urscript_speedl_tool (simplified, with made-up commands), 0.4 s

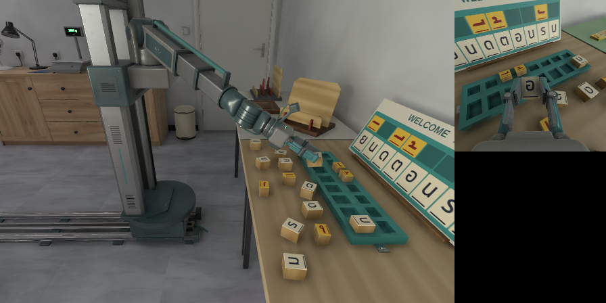R 260 321 617, 84 40 -37, -40 0 -92, 33. Base. Camera 421, 1 46 89, 100 -1 0

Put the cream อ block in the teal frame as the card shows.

speedl(in_tool([0.030, 0.052, 0.089, 0.50, -0.36, -0.32]), a=5)
rq_move(255)
set_base([0.000, 0.000, 0.000])
